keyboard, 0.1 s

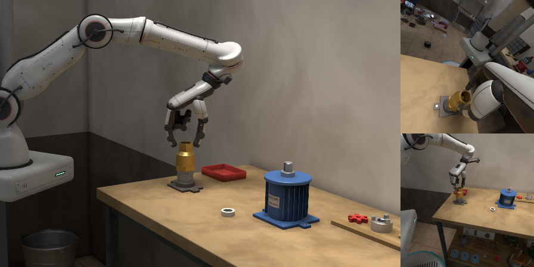R -39 435 2029, 0 100 -1, -100 0 -6, 28, tips 21 32 177, 21 102 178, 9 61 105, -14 57 94, -30 55 85. Base. Camera 585, 0 20 98, 100 -2 0

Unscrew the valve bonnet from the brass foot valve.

> x6 thumb 0 1 0 index 0 -3 0
